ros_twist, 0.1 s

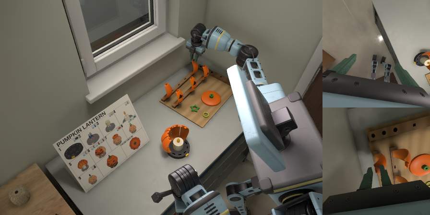R 305 -790 150, 4 -3 -100, -74 67 -5, 21. L 494 179 307, 0 0 -100, 0 -100 0, 110. Base. Camera 574 527 1262, -3 -64 -77, -100 5 -1

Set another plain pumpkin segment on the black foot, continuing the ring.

right_twist: {linear: {x: 0.000, y: 0.000, z: 0.000}, angular: {x: 0.00, y: 0.00, z: 0.00}}
right_gripper: {position: 0.003}
left_twist: {linear: {x: 0.000, y: 0.000, z: 0.000}, angular: {x: 0.00, y: 0.00, z: 0.00}}
left_gripper: {position: 0.110}
cmd_vel: {linear: {x: 0.000, y: 0.000}, angular: {z: 0.00}}
